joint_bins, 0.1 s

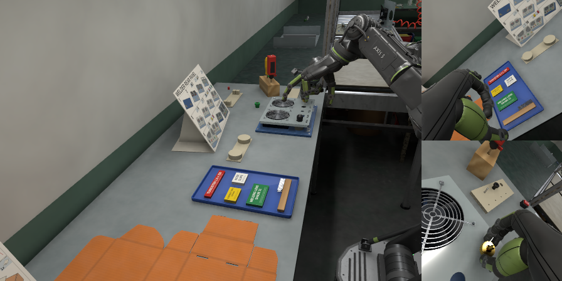R joints 84 62 -96 102 50 -93 110, 494 -412 71, 0 -1 -100, 38 -93 1, 20, tips 16 29 124, 24 64 126, 7 64 126, -10 42 56, -22 42 51. L joints 126 69 -89 123 90 -90 54, 404 266 329, -1 -1 -100, -100 1 1, 61, tips 14 -6 125, 19 -31 88, 4 -132 119, -9 -33 68, -19 -34 62. Torso joints 428. Base. Camera 338 1193 690, 35 -81 -47, -93 -36 -7

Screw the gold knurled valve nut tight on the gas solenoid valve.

130 116 128 109 143 112 157 15 128 128 128 128 128 128 128 128 128 128 128 128 128 128 128 128 128 128 127 129 127 128 162 128 128 128 128 128 128 128 128 128 128 128 128 128 128 128 127 128 128 128
